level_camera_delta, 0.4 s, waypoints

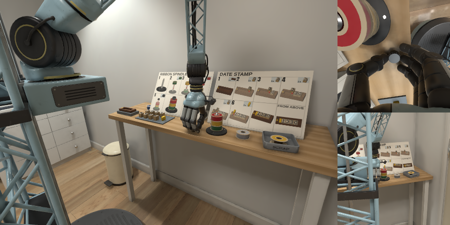R 116 322 753, -3 100 -3, -76 -4 -65, 27, tips 0 -25 175, 30 21 177, 0 26 178, -30 21 177. Base. Camera 347, -2 31 95, 100 6 0

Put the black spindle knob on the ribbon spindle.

R507421499500501500484t500506498i500498500m500493499r500498500 B500500500
